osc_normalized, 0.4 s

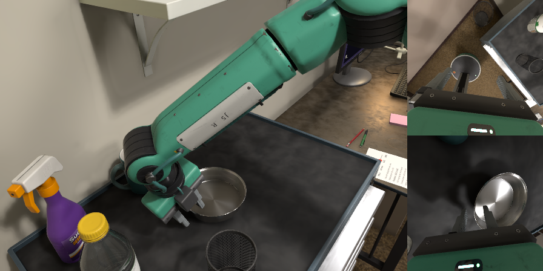R 590 -538 33, -22 -25 -94, -60 -73 33, 38. L 492 -96 288, 0 0 -100, 0 -100 0, 110. Camera 496 -135 526, 11 -80 -59, -99 -9 -7

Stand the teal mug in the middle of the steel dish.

[0.010, 0.008, 0.034, 0.000, 0.000, 0.000, 0.30, 0.000, 0.000, 0.000, 0.000, 0.000, 0.000, -1.00]
